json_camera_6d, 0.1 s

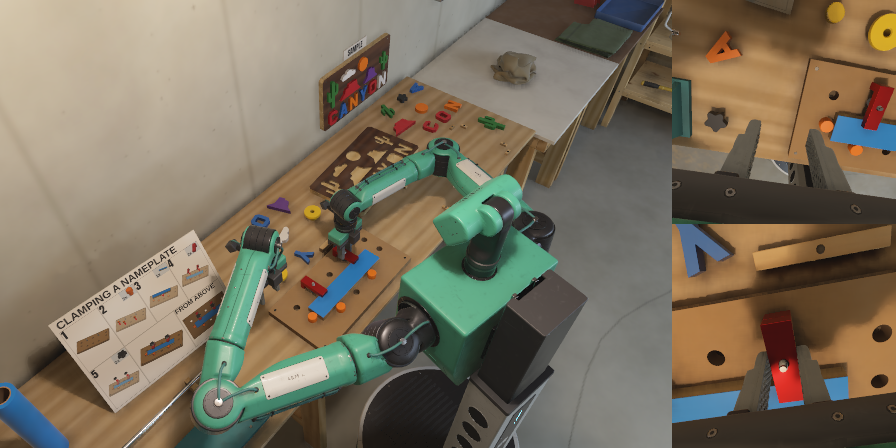R 27 87 1712, 0 68 74, 62 -58 53, 25. L -175 179 1420, -1 66 75, 62 -59 52, 44. Base. Camera 1397, 0 -66 -75
{"right": {"position": [0.027, 0.087, 1.712], "rotation": [-0.787, -0.455, 0.417, 0.617, -0.578, 0.534], "gripper": 0.025}, "left": {"position": [-0.175, 0.179, 1.420], "rotation": [-0.784, -0.470, 0.405, 0.621, -0.587, 0.520], "gripper": 0.044}, "base": [0.000, 0.000, 0.000]}

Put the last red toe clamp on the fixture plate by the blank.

{"right": {"position": [0.028, 0.094, 1.712], "rotation": [-0.786, -0.454, 0.420, 0.618, -0.580, 0.531], "gripper": 0.000}, "left": {"position": [-0.176, 0.178, 1.421], "rotation": [-0.784, -0.470, 0.406, 0.621, -0.586, 0.521], "gripper": 0.044}, "base": [0.000, 0.000, -0.001]}
